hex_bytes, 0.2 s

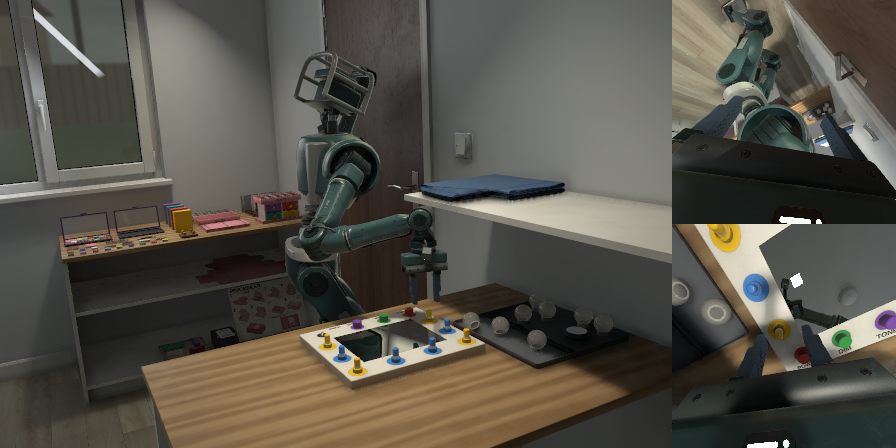R 203 525 1463, 1 100 -9, -98 -1 -20, 49. L -2 200 2411, 22 81 -54, 89 -40 -23, 110. Base. Camera 618, -1 21 98, 100 6 0

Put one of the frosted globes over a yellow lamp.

85A7458077E472FA6A8E0800800800800800800000800800800
